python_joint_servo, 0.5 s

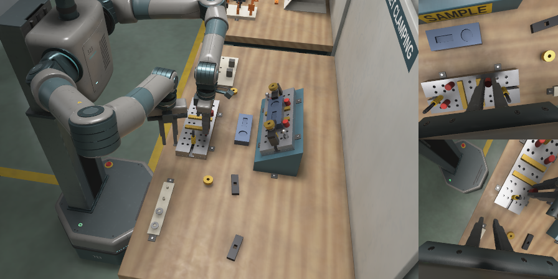R joints 115 46 -114 135 -81 74 155, 435 -210 992, 0 0 -100, 95 32 0, 27. L joints 96 8 -103 99 -86 77 -91, 538 -60 920, 0 0 -100, 0 -100 0, 20. Torso joints 699. Base. Camera 720 -1077 1936, -11 68 -72, 98 17 1
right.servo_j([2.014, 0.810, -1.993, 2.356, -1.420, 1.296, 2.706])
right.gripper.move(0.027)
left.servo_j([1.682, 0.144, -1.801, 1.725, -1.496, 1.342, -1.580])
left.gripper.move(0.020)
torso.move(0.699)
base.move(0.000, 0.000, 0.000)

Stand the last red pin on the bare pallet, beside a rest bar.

right.servo_j([2.010, 0.803, -1.992, 2.355, -1.424, 1.293, 2.712])
left.servo_j([1.680, 0.147, -1.806, 1.728, -1.499, 1.336, -1.580])
left.gripper.move(0.000)
torso.move(0.701)
